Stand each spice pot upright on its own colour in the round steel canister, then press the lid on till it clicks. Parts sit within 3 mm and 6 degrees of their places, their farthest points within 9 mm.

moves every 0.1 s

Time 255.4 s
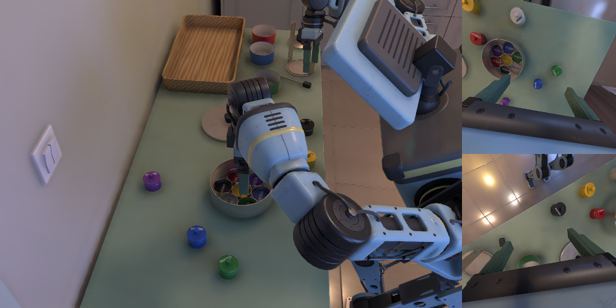C545 R562722568502595468464471411110e637685593 L507694428500600500485500401110e539653359

R482511484500497500500
R481510483501497500500e473518502
R481507482502497500500e473511500
R480503481503496500500e471507499
R481502481504495500500e471505498
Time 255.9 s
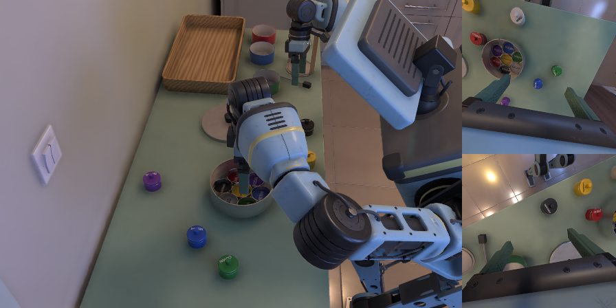C545 R551725558504596472471474408110e622694594 L507694428500600500485500401110e539653359

R481500482505495501500e472502497
R483499482505496501500e473499496
R484497483506496501500e476496496
R485496485506496502500e476494495
R486495486506497502500e479493495
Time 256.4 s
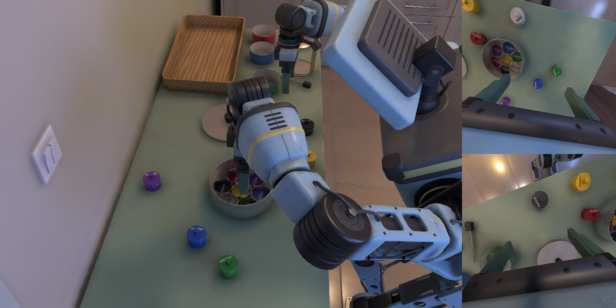C545 R542724549504598483479484404110e608693591 L507694428500600500485500401110e539653359

R488494488507497501500e480493495
R489494489507497501500e482491495
R490495491506498502500e485491495
R491494492505498502500e487491495
R493495493505498501500e489493496
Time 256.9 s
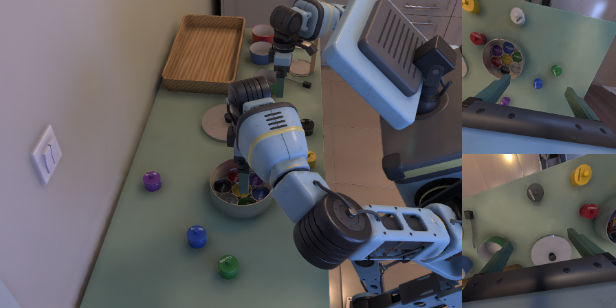C545 R537721544502600494483494402110e598688588 L507694428500600500485500401110e539653359

R495496495504499501500e491492496
R496497496503499501500
R497497497502499501500
hold
R499499500501500500500
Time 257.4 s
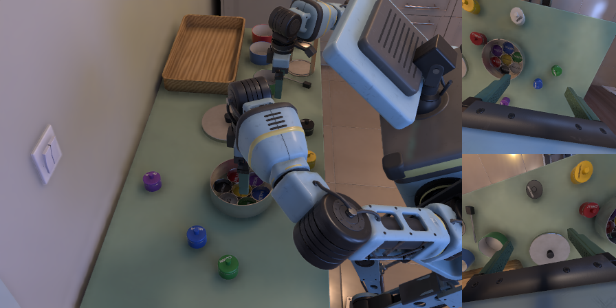C545 R535719542500600500485500401110e595686587 L507694428500600500485500401110e539653359

hold
hold
R503502494500500500460 L498506496500500500460
R506505486500500500460 L495513491500500500460
R508508476500500500460 L493522486500500500460
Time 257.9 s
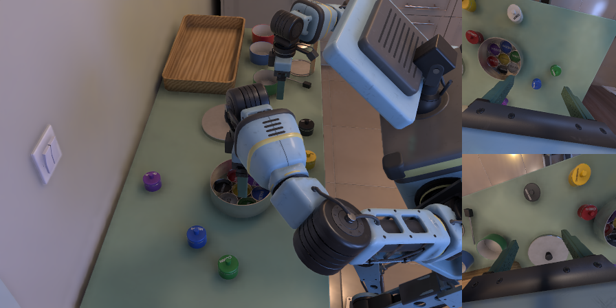C545 R536720539500600500485500401087e594686586 L506697426500600500485500401096e539654357

R511511469500500500460 L491529482500500500460
R514514463500500500460e488500494 L488536479500500500460
R517517459500500500472 L488541477500500500463
R518519458 L488544477
R519522459 L488545478e502521484
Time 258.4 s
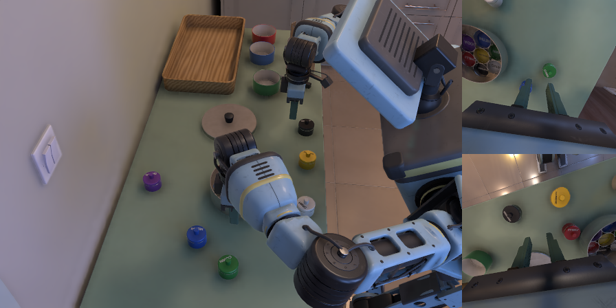C545 R546730517500600501485501401031e586688582 L500720413500600500485500401030e539665348

R520523462 L489545480e503519485
R520524464 L491544482e501519489
R518522470 L492538485
R515520477 L494533489
R511515485 L496523493
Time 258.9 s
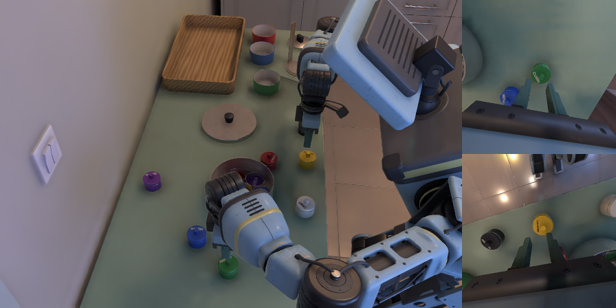C545 R555742500500600501485500401031e576694575 L496741405500600500485500401030e539675343

R507510491e495502496 L498515496
R503505496 L499507498
R501502499
hold
hold
hold
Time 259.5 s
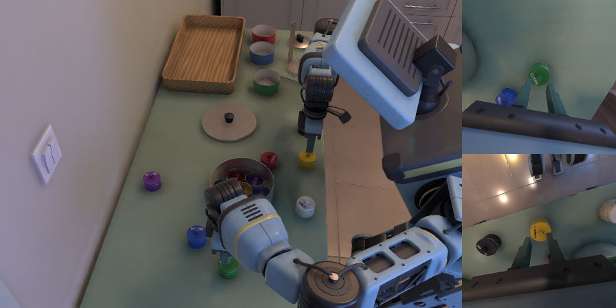C545 R557744499500600500485500401031e575695574 L495743404500600500485500401030e539677342

hold
R498507499
R497514498
R498516498 L500500500
R499513499
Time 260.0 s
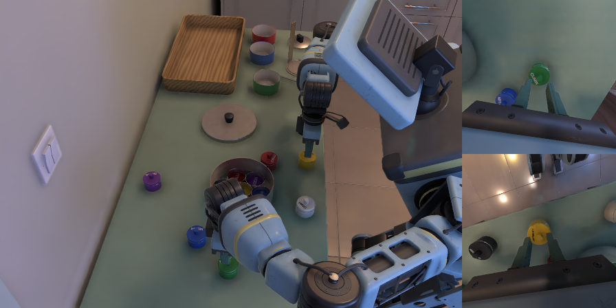C545 R556749498500600500485500401031e574698573 L495743404500600500485500401030e539677342

R500510500
R500507500
hold
hold
R499500500500500500480
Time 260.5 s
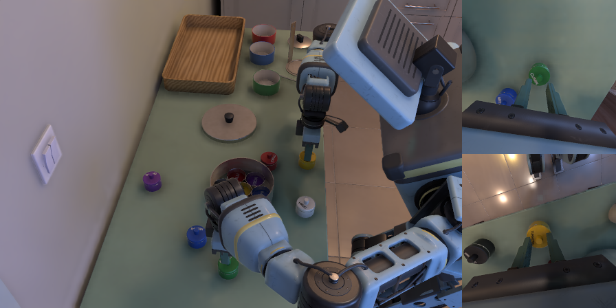C545 R556752498500600500485500401031e575700573 L495743404500600500485500401030e539677342

hold
R500500500
hold
R500499500500500500495
R500492500
R499483500
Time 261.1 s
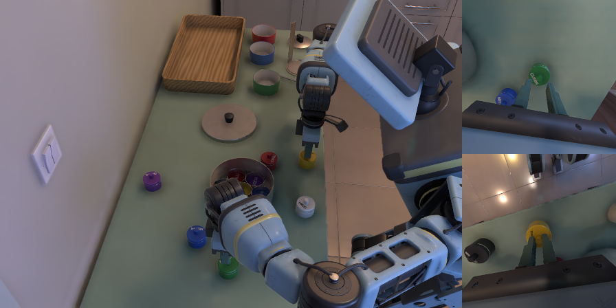C545 R556751498500600500485500401014e574699573 L495743404500600500485500401030e539677342

R496473498
R491465494
R479466487
R466472481e476482477
R458481476e474487473
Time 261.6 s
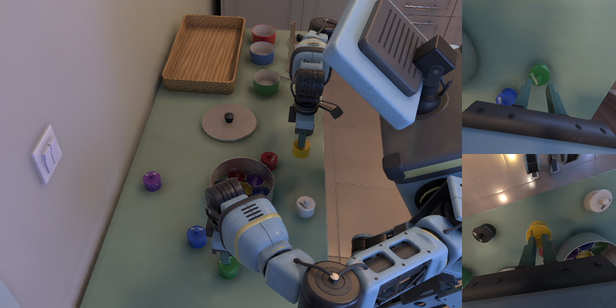C545 R547734493500600500485500401014e567690567 L495743404500600500485500401030e539677342

R454489474e474493469
R453496474e476497468
R453500474e477498465
R453503473e479499463
R454504474e481500462
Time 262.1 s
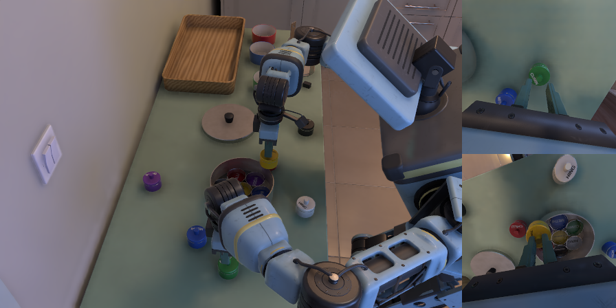C545 R522731478501600500485501401014e554688548 L495743404500600500485500401030e539677342

R459506478e485501466
R467506482e490501473
R477505487499500501500
R485504492
R492503497
